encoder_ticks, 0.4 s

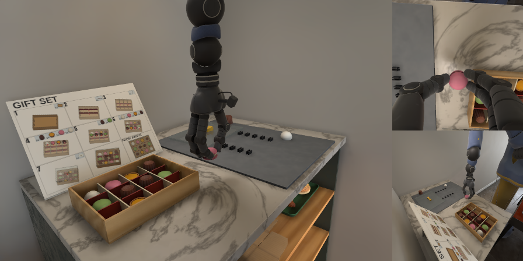R joints 15 137 -78 133 -24 6 62, 149 -725 965, -1 0 -100, 83 56 -1, 32, tips 0 -28 176, 15 23 177, -15 29 179. Torso joints 727. Base. Camera 308 -107 1225, -18 -94 -30, -98 21 -6
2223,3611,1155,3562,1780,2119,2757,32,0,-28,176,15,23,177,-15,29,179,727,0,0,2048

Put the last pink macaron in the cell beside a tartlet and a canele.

2167,3555,1349,3571,1699,2106,2898,16,0,-9,169,15,15,175,-15,8,172,727,0,0,2048
